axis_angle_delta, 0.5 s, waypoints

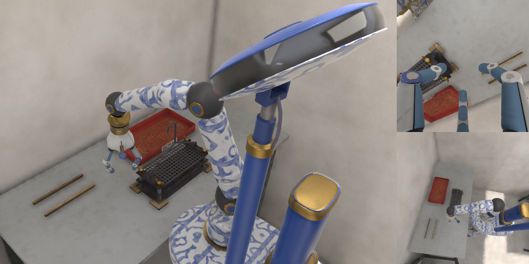R 459 96 223, 0 0 -100, 91 41 0, 70, tips 0 -43 147, 37 21 147, -37 22 147. Base. Camera -316 699 1130, 48 -63 -61, -76 -64 7

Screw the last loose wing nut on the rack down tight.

done
